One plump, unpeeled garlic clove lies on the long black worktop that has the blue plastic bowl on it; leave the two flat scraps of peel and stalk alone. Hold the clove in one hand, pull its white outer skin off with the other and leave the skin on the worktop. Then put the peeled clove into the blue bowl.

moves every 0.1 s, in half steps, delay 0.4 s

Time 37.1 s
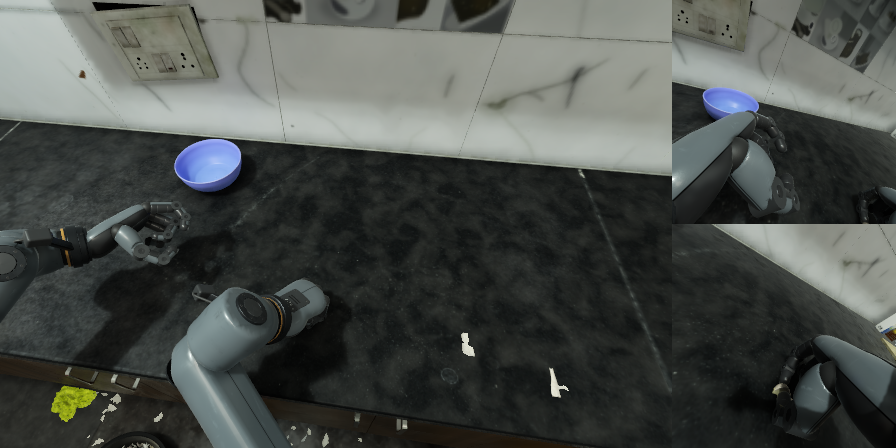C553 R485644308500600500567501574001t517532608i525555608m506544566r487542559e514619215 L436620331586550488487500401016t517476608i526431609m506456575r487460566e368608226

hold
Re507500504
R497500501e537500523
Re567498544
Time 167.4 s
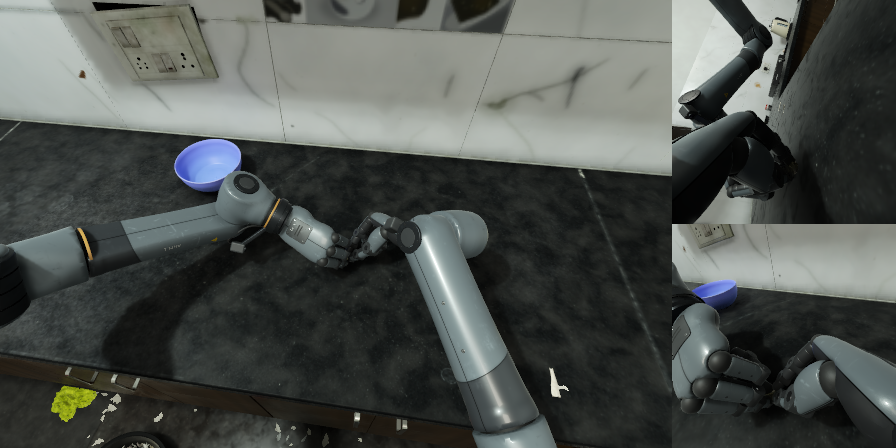C553 R510641340437576482492517598000t516539624i524551624m506544574r487540566e552607235 L503641336560577521437529572000t516461623i524447625m506455564r486457556e399584292

Rt503512495i499491495m500500497r500500497
Rt504514495i499490495m500500497
Rt503512496m500500497r500501498
Rt504511496m500500497r500501498
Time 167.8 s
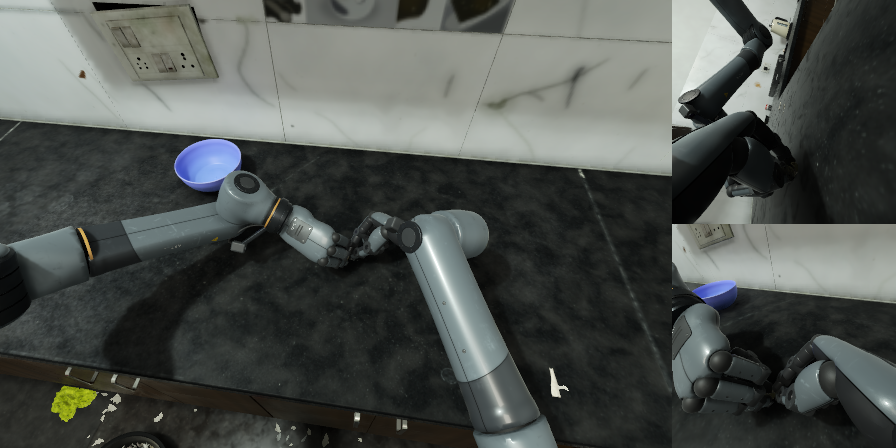C553 R510640340437576482492517598000t515543623i524549623m506544570r487540562e552607235 L503641336560577521437529572000t516461623i524447625m506455564r486457556e399584292

hold
Rm500501498r500501499
Lt506489497i499515494r500500501
Rt505511496r500501499 L498510499t506484494i498521490
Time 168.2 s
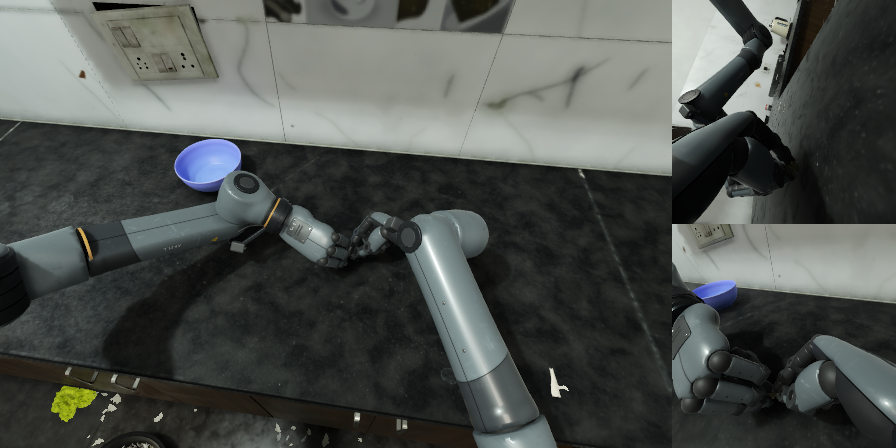C553 R510640340437576482492517598000t514545622i524549623m506544566r487541559e552607235 L503641336560577521437529572000t516461623i524447625m506455564r486457556e399584292

L498512499t506483493
L498514499
Ri499489495 L498516499
Rt504507497i499492496
Rt504502500i500497499m500500502r500500501 L497516501
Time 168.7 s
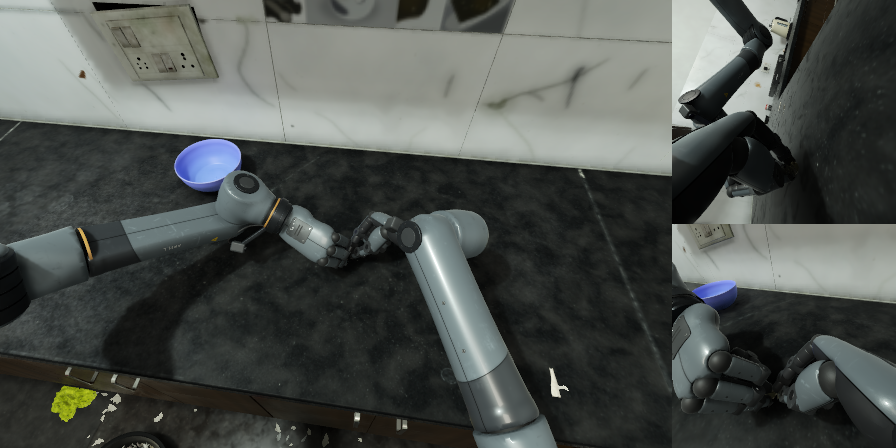C553 R510640340437576482492517598000t513545622i524549623m506545563r487542557e552607235 L503641336560577521437529572000t516461623i524448625m506455564r486457557e399584292

Rt505501500i500499499m500499503r500499503 L497518501
Rt503501500m500499504r500499504
Rt504502499m500499503
Rt503503499m500500503r500500502
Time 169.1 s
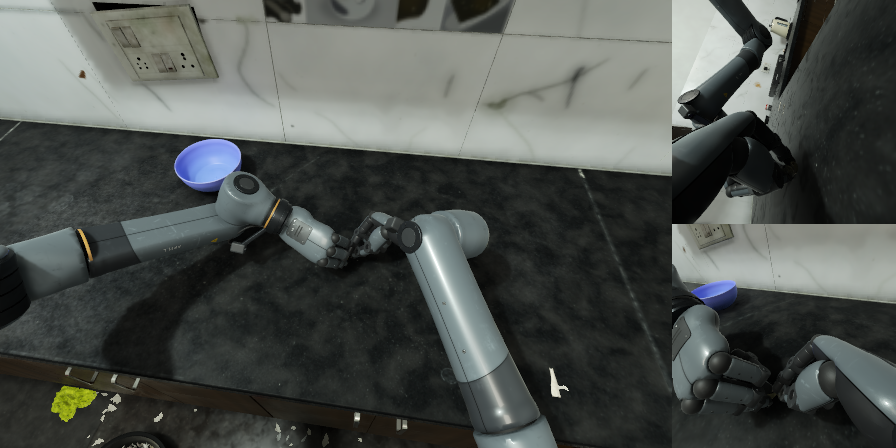C553 R510640340437576482492517598000t513546621i524548623m506545563r486542556e552607235 L503641336560577521437530572000t516460622i524448625m506455564r486457557e399584292

hold
L497516501
R496506503
R496508503
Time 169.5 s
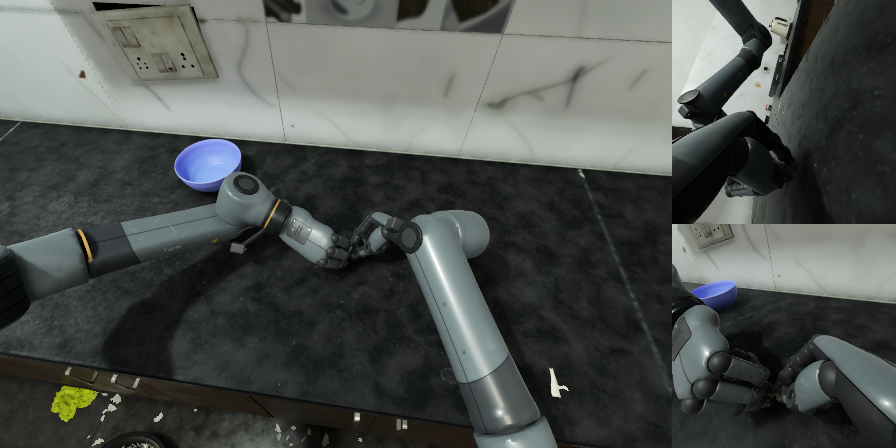C553 R510640340437576482492517598000t515544622i524549623m506544567r487541560e552607235 L503641336560577521437530572000t515460622i524448625m506455564r486457557e399585292

R497510501
Rr500499501
Lt508485494i498522489r500500499
hold
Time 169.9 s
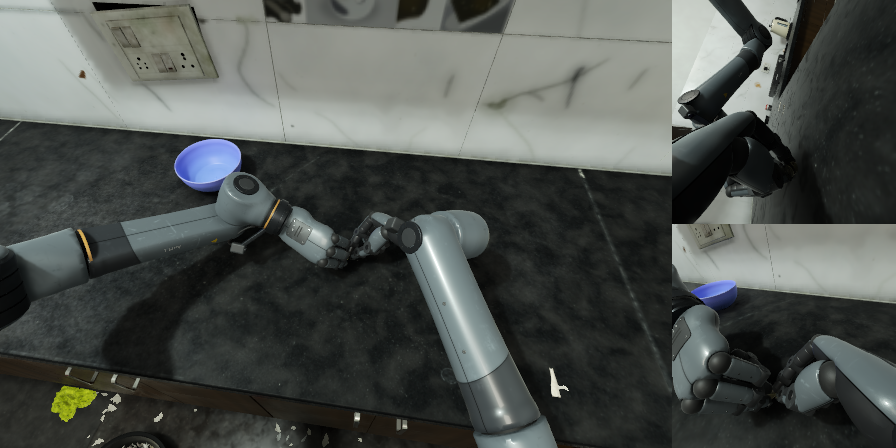C553 R510640340437576482492517598000t515544622i524549623m506544569r487542561e552607235 L503641336560577521437530572000t515460622i524448625m506455564r486457557e399585292

hold
R496510503
R498512503
R499512502
